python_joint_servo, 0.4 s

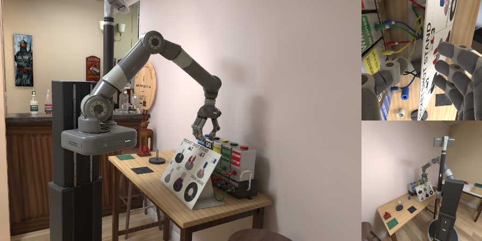R joints -63 33 1 90 -21 72 161, 309 519 319, -3 -7 -100, -44 -90 7, 42, tips 0 -34 176, 30 32 178, 0 31 178, -30 33 178. Torso joints 911. Base. Camera 1104 -740 622, -60 78 -15, 79 62 5
arm.servo_j([-1.108, 0.584, 0.021, 1.569, -0.359, 1.250, 2.811])
arm.gripper.move(0.042)
arm.move_thumb(0.000, -0.034, 0.176)
arm.move_index(0.030, 0.032, 0.178)
arm.move_middle(0.000, 0.031, 0.178)
arm.move_ring(-0.030, 0.033, 0.178)
torso.move(0.911)
base.move(0.000, 0.000, 0.000)

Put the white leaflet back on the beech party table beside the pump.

arm.servo_j([-1.224, 0.654, -0.061, 1.639, -0.246, 1.128, 2.898])
arm.gripper.move(0.038)
arm.move_thumb(0.000, -0.032, 0.176)
arm.move_index(0.030, 0.031, 0.178)
arm.move_middle(0.000, 0.031, 0.177)
arm.move_ring(-0.030, 0.031, 0.178)
torso.move(0.910)
